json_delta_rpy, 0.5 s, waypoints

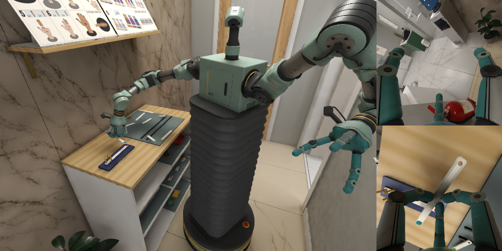R 499 -446 80, 28 -8 -96, -91 -33 -24, 16, tips 0 -20 133, 13 8 131, -11 7 132. L 250 523 392, 90 -12 -41, -26 -92 -30, 142, tips 0 82 147, 71 -41 147, -71 -41 147. Base. Camera 761 601 732, -53 -68 -51, -78 63 -1

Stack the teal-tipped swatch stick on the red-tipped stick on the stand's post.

{"right": {"position": {"x": 31.2, "y": 54.4, "z": 4.5}, "rotation": {"roll": -0.1, "pitch": 10.3, "yaw": 57.7}, "grip": 0.08, "thumb": {"thumb_x": 0.0, "thumb_y": 4.1, "thumb_z": -2.3}, "index": {"index_x": 0.5, "index_y": -1.8, "index_z": -0.3}, "middle": {"middle_x": -0.6, "middle_y": -3.8, "middle_z": -0.7}}, "left": {"position": {"x": 0.0, "y": -0.1, "z": 0.0}}, "base": {"forward": 0.3, "left": 0.4, "turn_left": 0.1}}
